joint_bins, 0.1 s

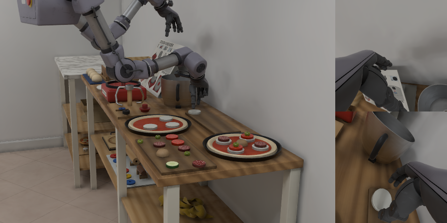R joints 20 -1 81 25 -75 -46, 565 -187 54, 0 0 -100, 71 70 0, 66, tips 16 6 124, 24 87 125, 5 87 126, -11 40 66, -27 38 59. L joints 41 -12 97 155 95 -164, 650 113 344, 13 -2 -99, -91 -39 -11, 96, tips 15 12 123, 26 -105 124, 5 -106 125, -16 -106 122, -40 -102 103. Torso joints 577. Base. Camera -543 -1649 512, 53 81 -26, 84 -55 0

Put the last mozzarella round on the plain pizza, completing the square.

127 128 124 128 133 126 174 128 128 128 128 128 128 128 128 128 128 128 128 128 128 128 128 128 128 128 128 128 255 128 128 128 128 128 128 128 128 128 128 128 128 128 128 128 128 128 128 128
